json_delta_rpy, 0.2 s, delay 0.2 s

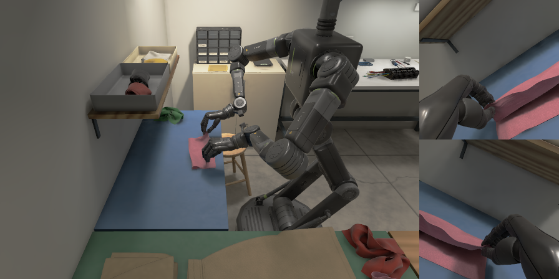R 445 -85 851, 46 30 -83, 86 5 50, 0, tips 15 40 125, 22 52 126, 5 49 126, -13 47 121, -28 49 109. L 432 121 852, 50 -3 -86, -86 -5 -50, 0, tips 14 -43 122, 22 -54 125, 4 -54 125, -13 -50 121, -28 -52 109. Base. Camera 430 1033 1538, -1 -84 -55, -100 1 0

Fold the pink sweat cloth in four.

{"right": {"position": {"x": -4.0, "y": -0.9, "z": -7.8}, "rotation": {"roll": 0.0, "pitch": -0.7, "yaw": 0.0}}, "left": {"position": {"x": -3.9, "y": -0.6, "z": -7.4}, "rotation": {"roll": 0.5, "pitch": -0.9, "yaw": 0.0}}}
